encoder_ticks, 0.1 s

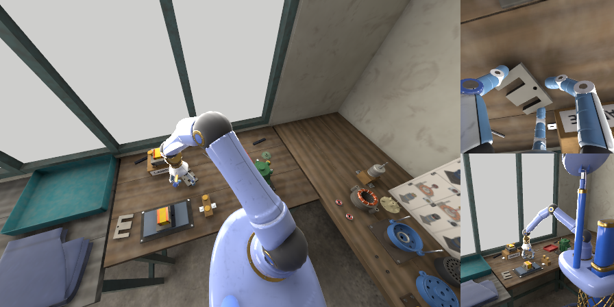R joints -32 50 15 91 -18 41 -3, 442 346 14, 1 1 -100, 52 85 1, 77, tips 0 -60 147, 20 12 142, -45 36 146. Torso joints 538. Base. Camera 15 143 755, 61 -7 -79, -11 -99 0
1688,2618,2220,3086,1847,2510,2009,77,0,-60,147,20,12,142,-45,36,146,538,0,0,2048

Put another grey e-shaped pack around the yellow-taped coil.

1695,2599,2228,3087,1853,2529,2001,62,0,-38,145,20,12,142,-25,8,143,538,0,0,2048
